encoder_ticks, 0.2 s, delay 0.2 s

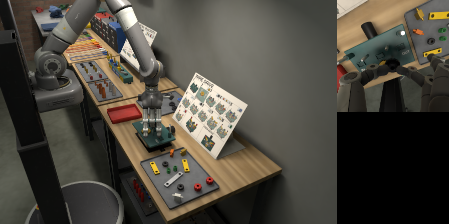R joints -1 36 -37 122 29 38 42, 440 -234 138, 0 -2 -100, -45 -90 2, 16, tips 0 -21 158, 30 95 175, 0 18 160, -30 107 171. Torso joints 867. Base. Camera -6 -1231 863, 40 75 -52, 89 -47 1
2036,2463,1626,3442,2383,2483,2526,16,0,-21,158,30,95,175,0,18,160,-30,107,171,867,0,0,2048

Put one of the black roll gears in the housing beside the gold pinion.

2064,2493,1660,3438,2424,2449,2508,1,0,-11,153,30,95,176,0,3,152,-30,106,171,867,0,0,2048
